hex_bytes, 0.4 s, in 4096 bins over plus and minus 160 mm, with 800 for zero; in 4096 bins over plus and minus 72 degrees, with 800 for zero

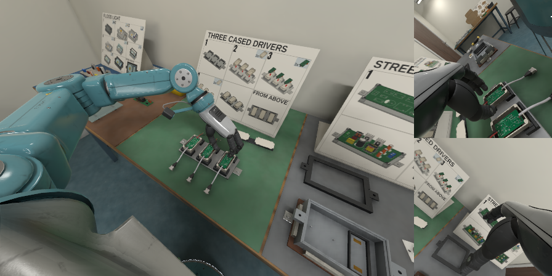R 315 77 190, 0 100 0, 56 0 83, 96, tips 15 -12 123, 21 106 124, 4 106 125. L 48 348 270, 13 99 -8, -82 15 55, 35, tips 15 -22 124, 21 -73 126, 4 -72 125. Base. Camera 410, 0 74 67, 100 0 0

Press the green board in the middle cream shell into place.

8008008008008008000008008008008008008008008008007BF90189982C80D7FEA11800800800800800800800800800800800800
